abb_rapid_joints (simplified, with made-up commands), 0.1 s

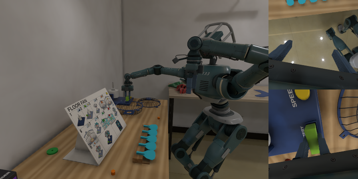R joints 98 58 -116 54 -74 77 -73, 517 -535 63, 0 2 -100, -91 42 0, 24. L joints 150 57 -123 105 -56 101 -2, 379 291 330, 0 -1 -100, -71 -71 0, 110. Torso joints 300. Base. Camera 837 956 507, -24 -94 -23, -97 25 0
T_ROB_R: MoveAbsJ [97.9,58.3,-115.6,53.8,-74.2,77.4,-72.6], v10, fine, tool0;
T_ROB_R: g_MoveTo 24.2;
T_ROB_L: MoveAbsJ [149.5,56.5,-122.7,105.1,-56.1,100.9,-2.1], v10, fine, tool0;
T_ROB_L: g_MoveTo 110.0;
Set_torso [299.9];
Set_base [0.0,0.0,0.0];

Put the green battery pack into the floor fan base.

T_ROB_R: MoveAbsJ [98.2,59.0,-115.9,55.6,-75.0,77.0,-71.4], v80, fine, tool0;
T_ROB_R: g_MoveTo 0.5;
Set_base [0.1,0.0,0.0];
